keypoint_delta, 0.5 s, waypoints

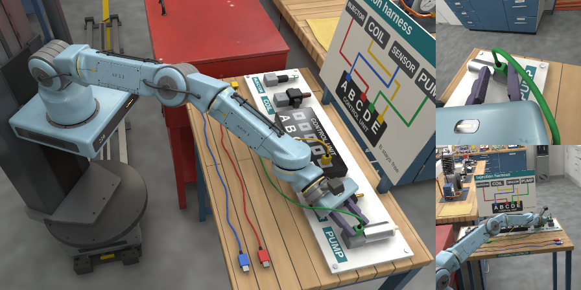R 283 684 393, 60 28 -75, -78 1 -62, 33. Base. Camera 744, 0 73 68, 100 -1 0

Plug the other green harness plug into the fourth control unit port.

R477392594471592543472593542 B500500500
